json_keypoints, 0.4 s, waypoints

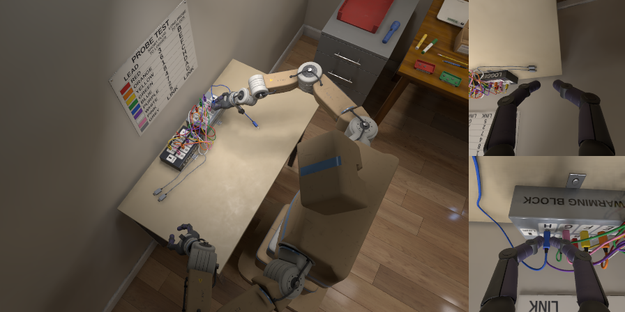R 651 -272 88, 72 2 -69, -2 100 1, 6, tips 0 -12 146, 0 11 146. L 426 319 165, 67 -12 -73, 17 98 -1, 20, tips 0 18 146, 0 -18 147. Base. Camera 83 431 1389, 24 -36 -90, -85 -53 -2
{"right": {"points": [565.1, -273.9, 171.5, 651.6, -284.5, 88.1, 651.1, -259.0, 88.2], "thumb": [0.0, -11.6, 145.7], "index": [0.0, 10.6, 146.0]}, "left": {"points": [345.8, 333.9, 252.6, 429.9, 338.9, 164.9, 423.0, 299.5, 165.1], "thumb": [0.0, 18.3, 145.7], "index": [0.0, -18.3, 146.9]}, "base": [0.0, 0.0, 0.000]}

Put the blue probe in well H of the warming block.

{"right": {"points": [565.5, -273.8, 161.1, 651.7, -281.6, 77.4, 651.4, -261.6, 77.5], "thumb": [0.0, 13.0, 133.1], "index": [0.0, -23.9, 124.6]}, "left": {"points": [345.6, 333.8, 252.9, 429.7, 338.6, 165.2, 422.9, 299.6, 165.4], "thumb": [0.0, 17.8, 145.7], "index": [0.0, -18.2, 146.9]}, "base": [-0.2, 0.0, 0.000]}
